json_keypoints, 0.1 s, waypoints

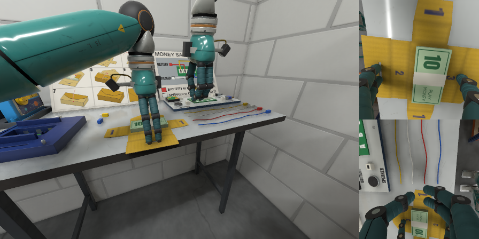R 505 -208 93, 18 -3 -98, -98 -2 -18, 14, tips 0 -16 146, 12 15 146, -12 15 146. L 507 -64 15, 0 -1 -100, 100 0 0, 126, tips 0 75 145, 12 -73 147, -12 -73 147. Base. Camera 185 -33 171, 85 -33 -41, -36 -93 0
{"right": {"points": [483.6, -205.2, 210.8, 521.6, -208.2, 95.7, 488.4, -208.7, 89.7], "thumb": [0.0, -15.9, 145.5], "index": [11.5, 14.9, 146.4], "middle": [-11.5, 14.9, 146.4]}, "left": {"points": [507.1, -63.2, 135.4, 580.1, -64.1, 15.4, 434.0, -63.9, 15.4], "thumb": [0.0, 74.5, 145.1], "index": [11.5, -73.2, 146.5], "middle": [-11.5, -72.8, 146.7]}, "base": [0.0, 0.0, 0.000]}

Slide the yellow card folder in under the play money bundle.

{"right": {"points": [484.7, -204.9, 212.5, 522.7, -207.9, 97.5, 489.8, -208.4, 91.5], "thumb": [0.0, -16.2, 145.6], "index": [11.5, 14.6, 146.5], "middle": [-11.5, 14.6, 146.5]}, "left": {"points": [503.8, -61.6, 133.7, 576.1, -61.8, 13.3, 430.0, -63.0, 14.1], "thumb": [0.0, 74.1, 146.0], "index": [11.5, -73.0, 147.0], "middle": [-11.5, -72.9, 146.7]}, "base": [0.5, 0.6, 0.000]}
